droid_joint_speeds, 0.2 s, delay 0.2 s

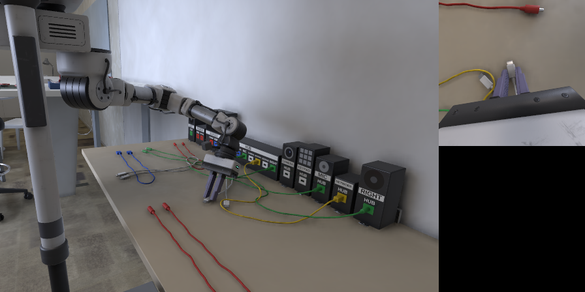R joints -39 84 104 117 -109 -76 85, 534 -182 16, -47 -18 -86, -37 93 1, 16. Torso joints 621. Base. Camera 120 -846 380, 53 81 -25, 84 -54 4

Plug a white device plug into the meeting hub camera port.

[-0.11, 0.15, -0.30, 0.13, -0.22, -0.10, -0.25, 1.00, 0.008, 0.000, 0.000, 0.00]
